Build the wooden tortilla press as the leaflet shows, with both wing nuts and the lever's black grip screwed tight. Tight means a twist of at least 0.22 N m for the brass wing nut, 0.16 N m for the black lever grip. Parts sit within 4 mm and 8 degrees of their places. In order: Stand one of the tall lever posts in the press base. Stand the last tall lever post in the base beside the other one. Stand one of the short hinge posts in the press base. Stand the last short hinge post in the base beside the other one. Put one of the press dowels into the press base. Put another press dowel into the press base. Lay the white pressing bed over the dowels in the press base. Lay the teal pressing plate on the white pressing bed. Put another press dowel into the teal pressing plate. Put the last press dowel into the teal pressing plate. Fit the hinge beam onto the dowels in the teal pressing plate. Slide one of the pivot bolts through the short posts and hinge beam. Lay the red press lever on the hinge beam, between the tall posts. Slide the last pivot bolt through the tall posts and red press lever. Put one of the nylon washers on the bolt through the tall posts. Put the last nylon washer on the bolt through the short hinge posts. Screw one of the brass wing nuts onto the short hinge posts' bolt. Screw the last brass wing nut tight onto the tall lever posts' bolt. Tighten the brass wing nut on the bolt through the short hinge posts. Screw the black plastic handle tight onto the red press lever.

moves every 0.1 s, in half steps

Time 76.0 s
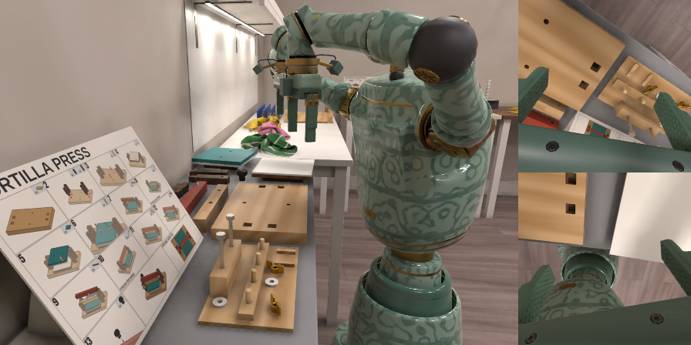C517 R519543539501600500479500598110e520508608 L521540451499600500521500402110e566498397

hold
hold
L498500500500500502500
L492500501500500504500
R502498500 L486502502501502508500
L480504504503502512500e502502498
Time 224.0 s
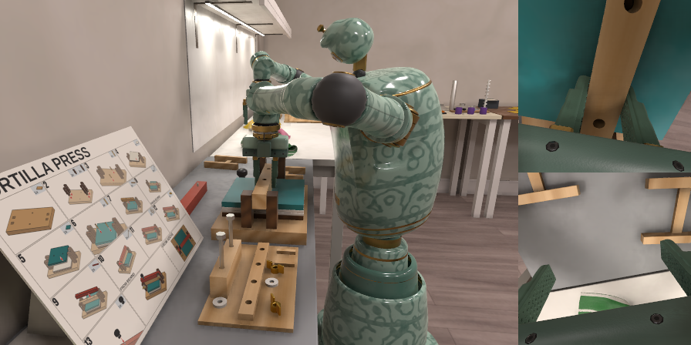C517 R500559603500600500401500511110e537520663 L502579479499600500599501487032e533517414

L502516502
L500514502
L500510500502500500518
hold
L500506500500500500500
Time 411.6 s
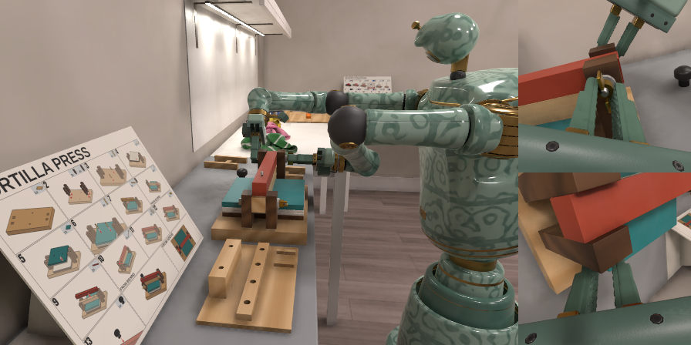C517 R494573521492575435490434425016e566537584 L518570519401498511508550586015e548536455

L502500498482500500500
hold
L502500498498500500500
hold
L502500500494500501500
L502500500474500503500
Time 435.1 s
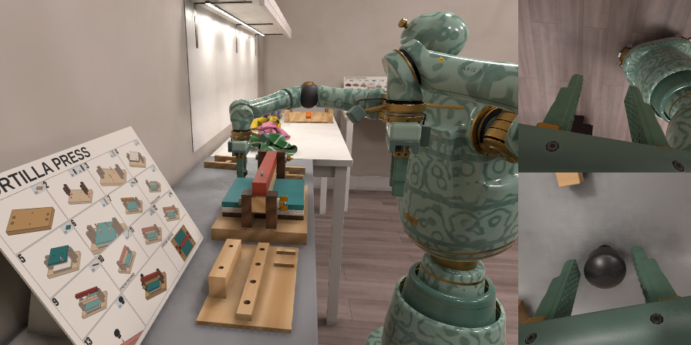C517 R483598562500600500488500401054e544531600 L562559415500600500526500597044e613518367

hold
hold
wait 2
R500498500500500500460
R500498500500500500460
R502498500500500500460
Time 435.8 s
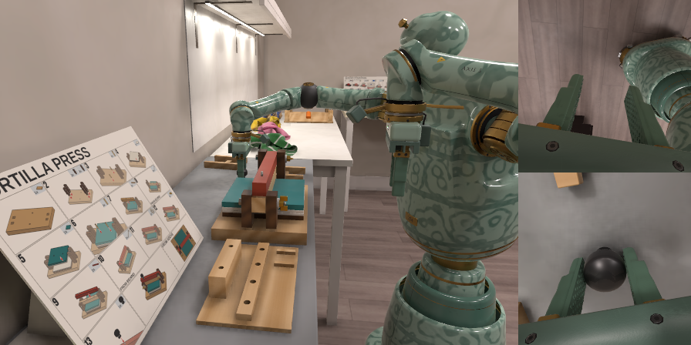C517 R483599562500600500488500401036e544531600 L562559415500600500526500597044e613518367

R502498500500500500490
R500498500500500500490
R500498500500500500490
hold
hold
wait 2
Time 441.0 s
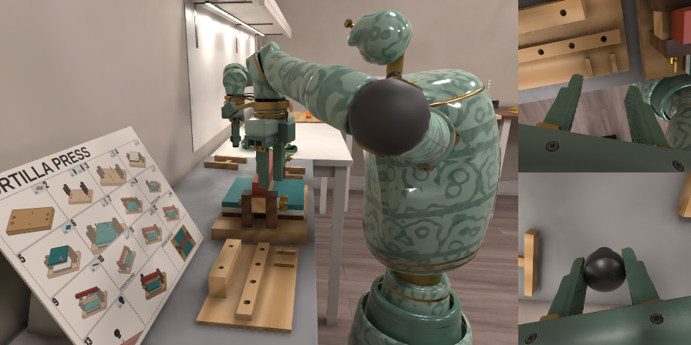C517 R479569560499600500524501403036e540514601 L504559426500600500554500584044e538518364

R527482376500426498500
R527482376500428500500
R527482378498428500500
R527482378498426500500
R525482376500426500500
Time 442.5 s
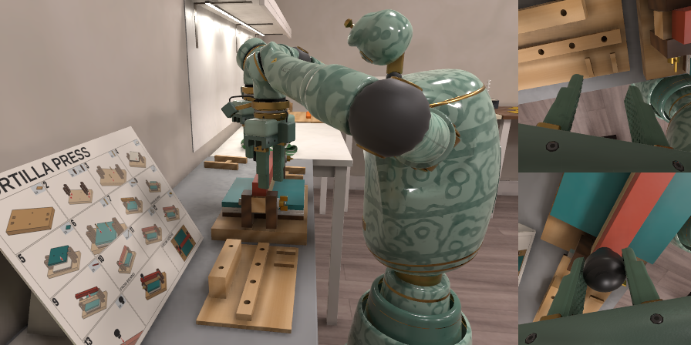C517 R497556467500600501584499555036e525503534 L504559426500600500554500584044e538518364

R504494469498480500500
R501498490
hold
hold
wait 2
R500498502
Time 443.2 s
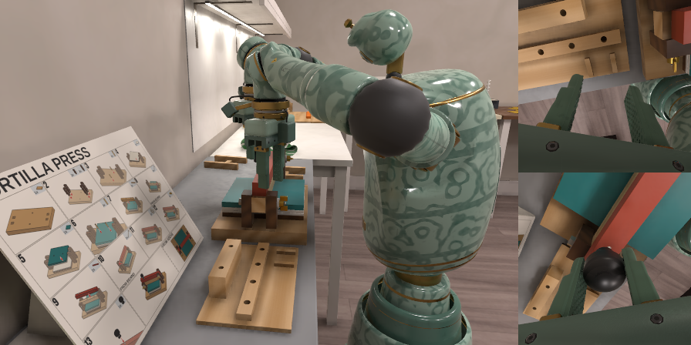C517 R498555463500600500578500562036e526503530 L504559426500600500554500584044e538518364

R500498504
hold
hold
hold
R504506498 L500500484
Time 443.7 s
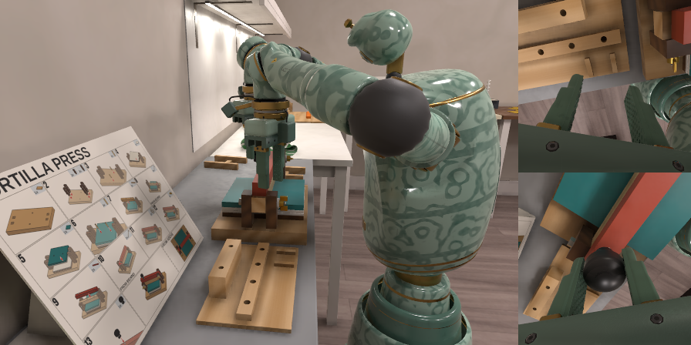C517 R498555464500600500579500562036e525503530 L504559425500600500554500584044e538518364

R507514495 L496498464
R511522495502500502500 L493498440
R511526495 L490498423
R508520497 L491498412
R502512500 L491498414
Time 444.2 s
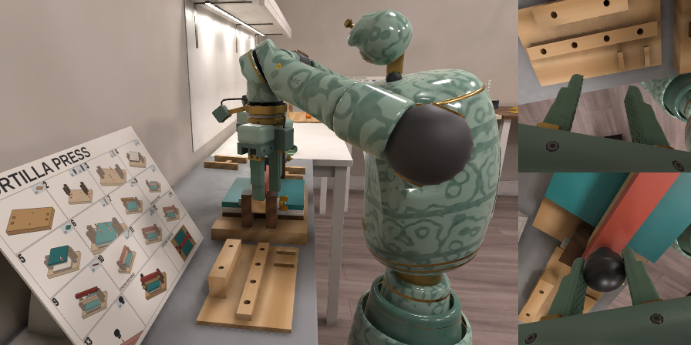C517 R500561462499600501579500562036e524505530 L502559407500600500554500584044e547525358

R500508502 L494500432
R502506500 L494500452
L497500476
hold
hold
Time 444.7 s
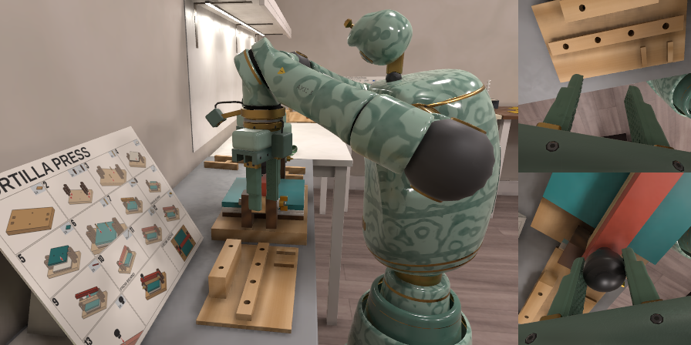C517 R500562462500600501579500562036e524506530 L501559398500600500554500584044e552528355

hold
L500498500
R500500502
R500504502
R500506500
R500506500
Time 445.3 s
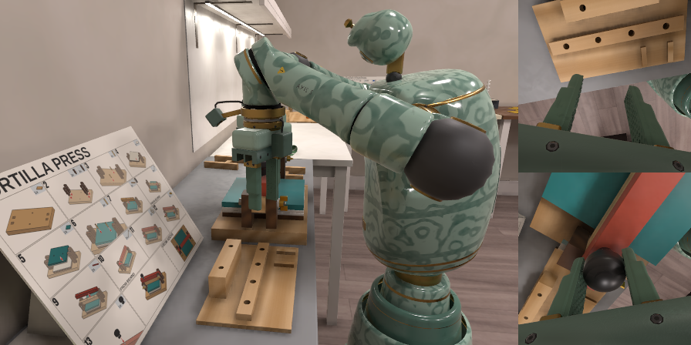C517 R500563462500600501579500562036e524506530 L501559398500600500554500584044e552528355

hold
hold
R500502502
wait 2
R500502502500548502500
R500502500500596502500
R500502500498616500500
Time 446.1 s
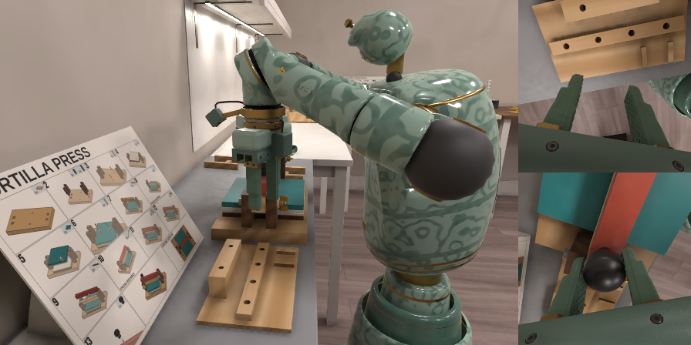C517 R500563462500600501591500542036e524507530 L501559398500600500554500584044e552528355

R500502502498616502500
R500502502498616502500
R500502502500618502500
R500502502500618502500e494512499
R500502502500616502500
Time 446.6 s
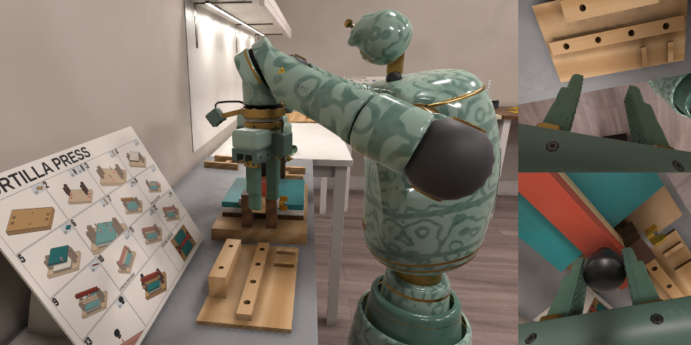C517 R500563462500600500575500434036e523508530 L501559398500600500554500584044e552528355

R500502502500618502500
R500502502500618502500
R500502502500618500500
R500502502500618500500
R500502502500616500500
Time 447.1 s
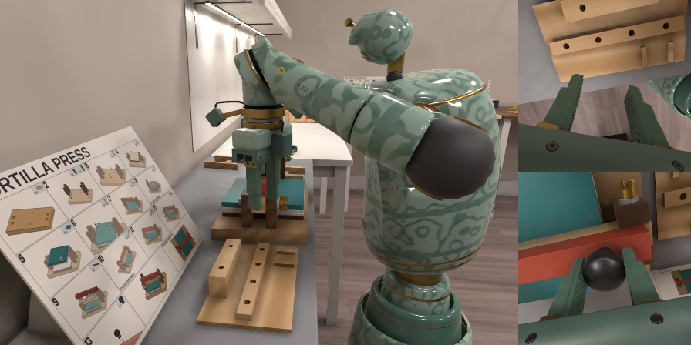C517 R500563462500600500477500403036e522510531 L501559398500600500554500584044e552528355

R500502500500616500500
R500502500500616500500
R500502500500616500500
R500502500500618500500
R500502500500618500500
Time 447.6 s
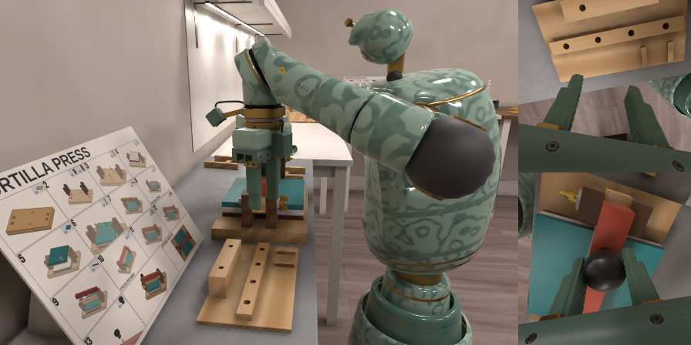C517 R500564462500600500404500473036e521512531 L501559398500600500554500584044e552528355

R500502500500616500500e494520501
R500502500498608500500
R500502500498570500500
R500502500500528500500
hold
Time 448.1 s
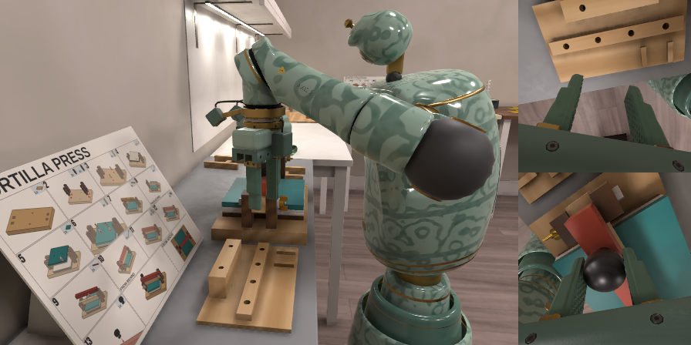C517 R500564462500600500410500544036e520515531 L501559398500600500554500584044e552528355

hold
R500500500500450500514
R500500500500400500500
R502498500502380500500
R502498500502380502500
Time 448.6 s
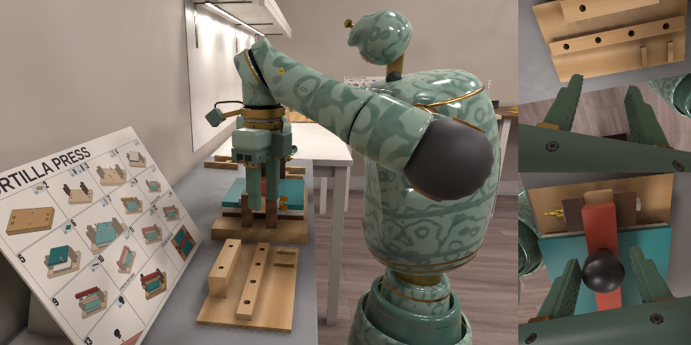C517 R500564462500600500401500489050e521513531 L501559398500600500554500584044e552528355

R502498500500380500500
R500498502500380500500
R500498502500380500500
R502500500502378500500
R502500500502380500500
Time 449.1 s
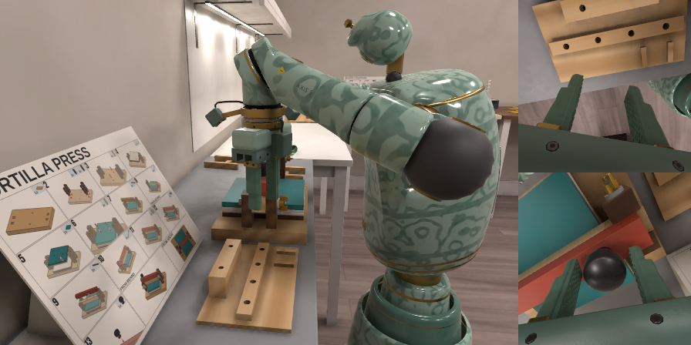C517 R500564462500600501466501406050e522510531 L501559398500600500554500584044e552528355

R502498500500380500500
R500498500500380500500
R500500502500378500500
R500500500500378500500
R502498500502380500500
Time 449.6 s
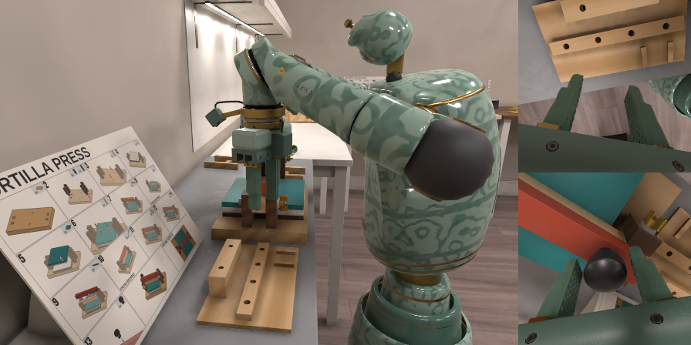C517 R500564462500600500569500428050e523508531 L501559398500600500554500584044e552528355

R502498500502380500500e500502496
R502498500500380500500
R500500502500380500500
R500500502500380500500
R500498500502380500500
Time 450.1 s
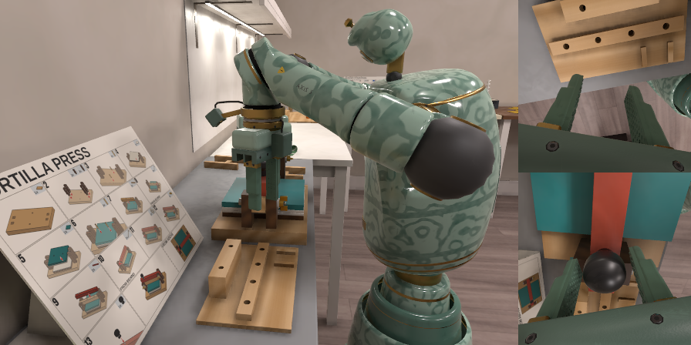C517 R500564462499600500596501529050e523507531 L501559398500600500554500584044e552528355

R502498500502380500500
R502500500502378500500
R500500500500380500500
R500498500500380500500
R500498502502396500460
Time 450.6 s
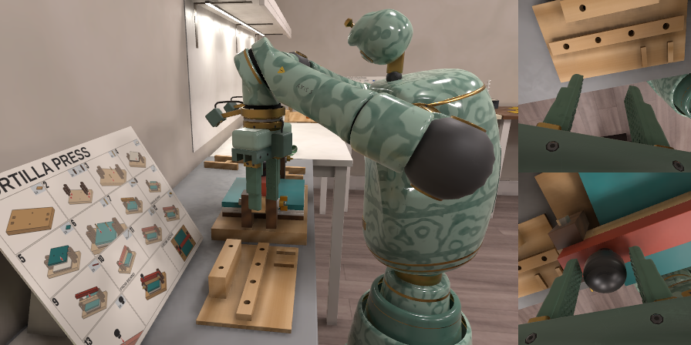C517 R499564462499600500516500599050e524506530 L501559398500600500554500584044e552528355

R502498502502478500460
R502500500500568500463
R502500500500612500500
R502500500498620500500
R502500500498622500500e494510501
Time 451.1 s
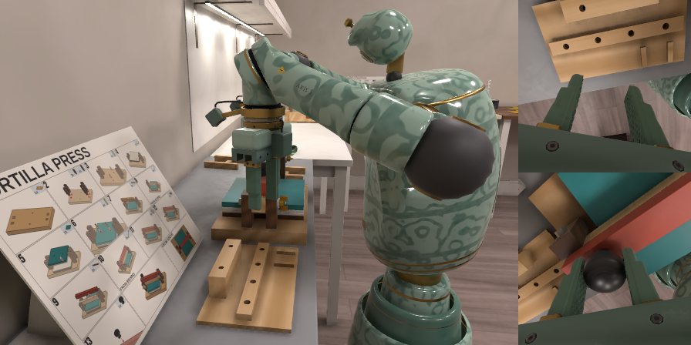C517 R499564462499600501560500580036e524506530 L501559398500600500554500584044e552528355

R502500500498620500500
R502500500498620500500
R502500500498622500500
R500500500498622502500
R500500500498620502500
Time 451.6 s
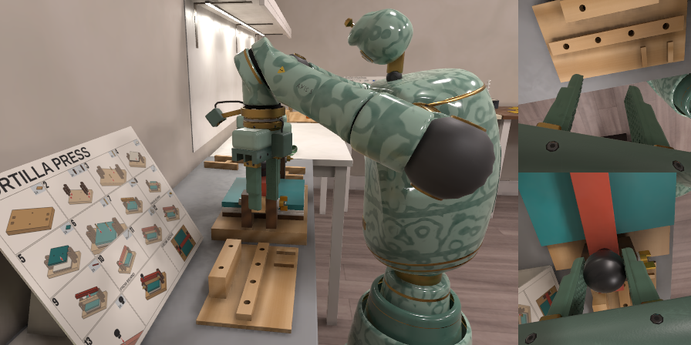C517 R500564462500600501598500482036e523508530 L501559398500600500554500584044e552528355

R500500500498620502500
R500500500500620502500
R500500500500620502500
R500500500500620502500
R500500500500620502500e494514499
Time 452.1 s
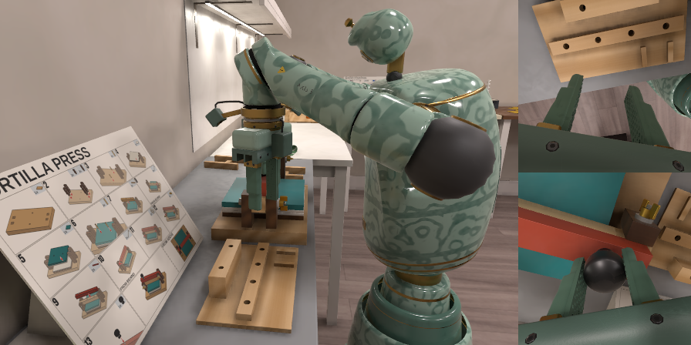C517 R500564462500600500528500404036e523509531 L501559398500600500554500584044e552528355

R500500500500622500500
R500500500500622500500
R500500500500620500500
R500500502500620500500
R500500502500620500500
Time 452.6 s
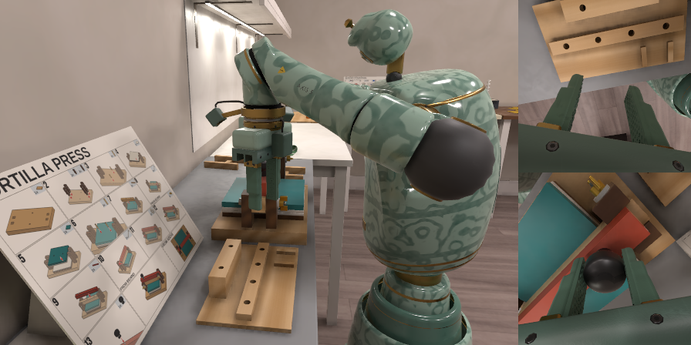C517 R500564462500600500435500424036e521512531 L501559398500600500554500584044e552528355

R500500502500620500500
R500500502498622500500
R500500502498622500500
R500500502500612500500
R500500502500572500500
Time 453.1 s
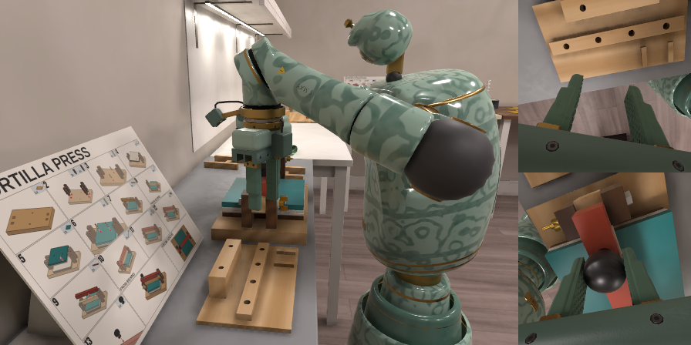C517 R500564462500600500403500524036e520514531 L501559398500600500554500584044e552528355

R500498502500528500500
hold
hold
R500498502500450500514
R500500502500400500500
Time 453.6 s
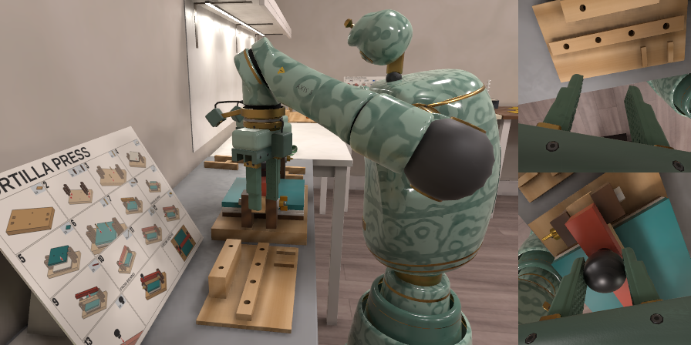C517 R500564462500600500406500533047e521514531 L501559398500600500554500584044e552528355

R502500502500380502500
R502498500502380502500
R502498500502380500500
R502498500502380500500
R500498500500380500500
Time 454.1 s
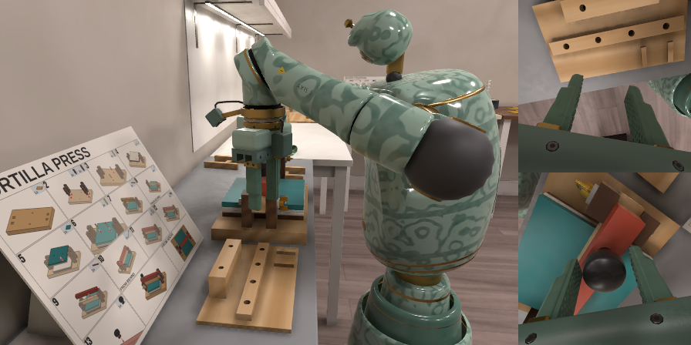C517 R500564462500600500428500430050e522511531 L501559398500600500554500584044e552528355

R502500500500378500500
R502500500502378500500
R500498502502380500500
R500498500500380500500e500498498
R500500502500380500500
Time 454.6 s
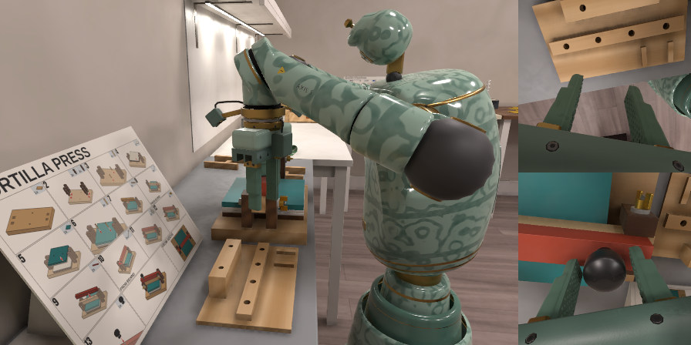C517 R500564462500600501531501405050e523509530 L501559398500600500554500584044e552528355

R502500502500380500500
R502498500500380500500
R502498500502380500500
R500498500502380500500
R500498500500380500500
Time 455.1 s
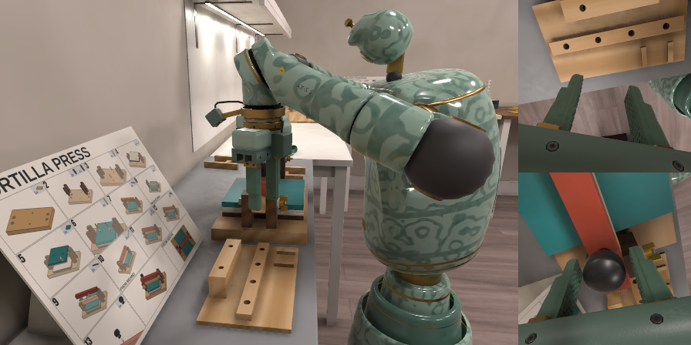C517 R500564462499600501599501485050e524507530 L501559398500600500554500584044e552528355

R500500500500378500500
R500500502500380500500
R502498500502380500500
R502498500502380500500
R502500500502378500500
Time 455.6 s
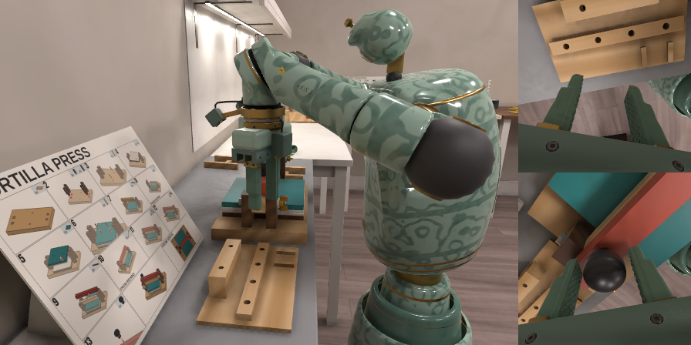C517 R500564462499600501557500582050e524506530 L501559398500600500554500584044e552528355

R500500502500380500500
R500498502500396500460
R502498500500478500460e498504496
R502500500500568500463
R502500500500612500500
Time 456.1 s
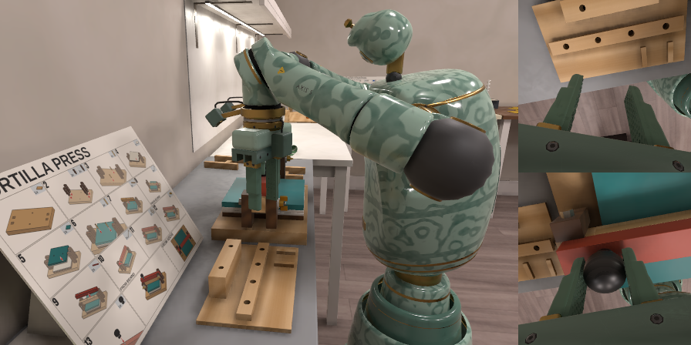C517 R499564462499600500519500598036e524506530 L501559399500600500554500584044e552528355

R502500500500622500500
R502500500498622500500
R502500500498620500500
R502500500498620500500
R502500500498620500500e494510499
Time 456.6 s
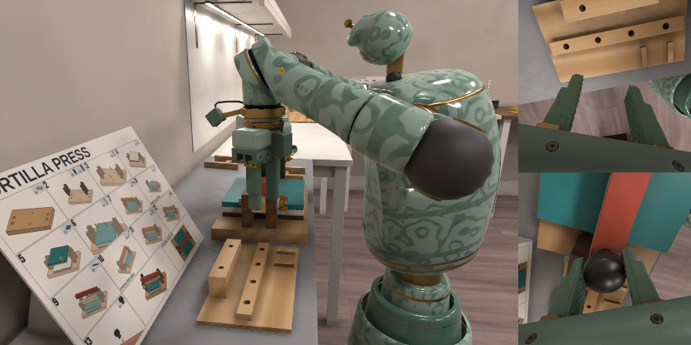C517 R500564463499600501596500526036e524506530 L501559398500600500554500584044e552528355

R502500498498620500500
R500500498498620500500
R500500498498622502500
R500500498498620502500
R500500500498620502500
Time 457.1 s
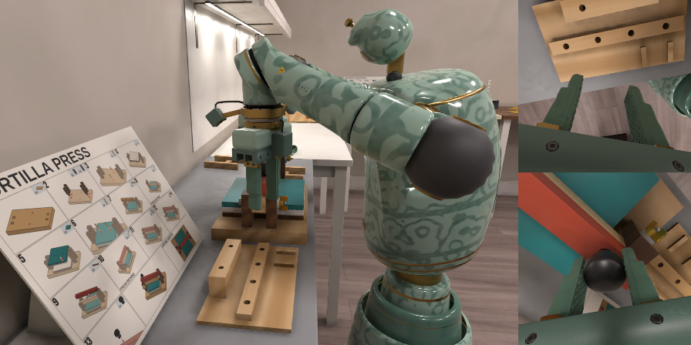C517 R500564463500600501567500426036e523508531 L501559399500600500554500584044e552528355

R500500500498622502500
R500500500500620500500
R498500500500622500500
R498498500500622500500e496512500
R498498500500620502500
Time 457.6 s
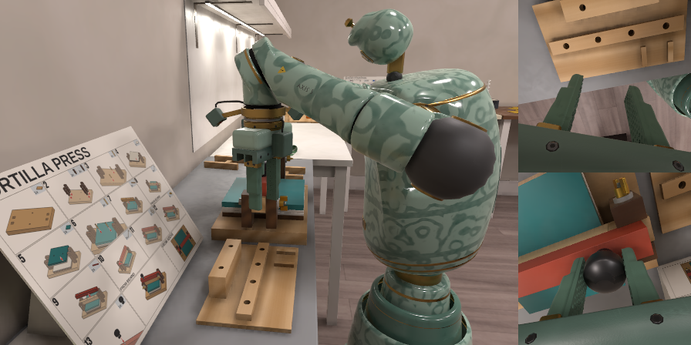C517 R500564462500600500463500407036e522510531 L501559398500600500554500584044e552528355

R498498500500620502500
R500498500498622500500
R500498502498622500500
R500498502498620500500
R500498502500622502500
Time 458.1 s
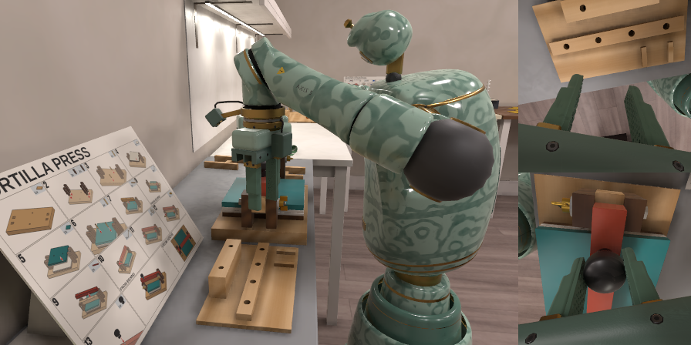C517 R500564462500600500400500491036e521513531 L501559398500600500554500584044e552528355

R500498502500614502500
R500498502500572500500
hold
R500498502500504502500
hold
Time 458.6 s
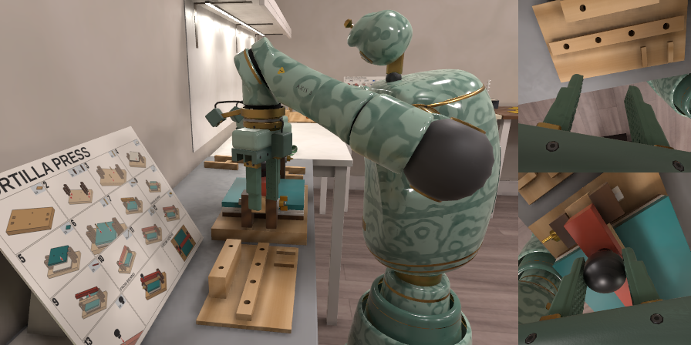C517 R500564462500600500410500544036e521514531 L501559398500600500554500584044e552528355

hold
R500498502500450502514e498504502
R500498502500402500500
R500498502502380500500
R502498500502380502500
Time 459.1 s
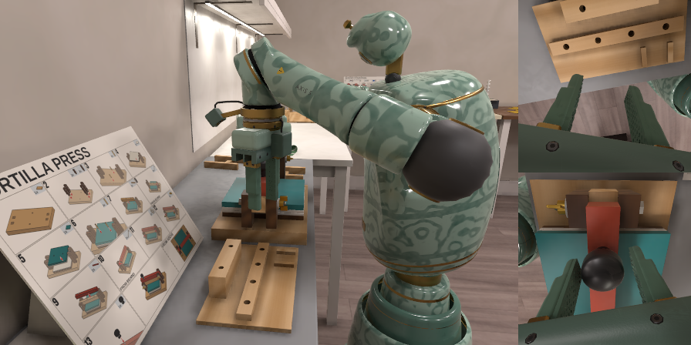C517 R499564463500600501402500478050e521513531 L501559399500600500554500584044e552529355

R504500500500378502500
R502500500500378500500
R500500500502380500500
R502498500502380500500
R502498500500380500500
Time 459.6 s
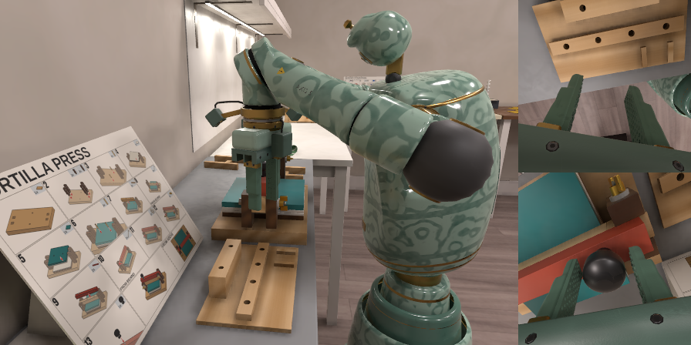C517 R500564462500600501476501403050e522510531 L501559398500600500554500584044e552529355

R500498502500380500500
R500500502502380500500
R500500500502380500500
R502498498500380500500
R502498500500380500500
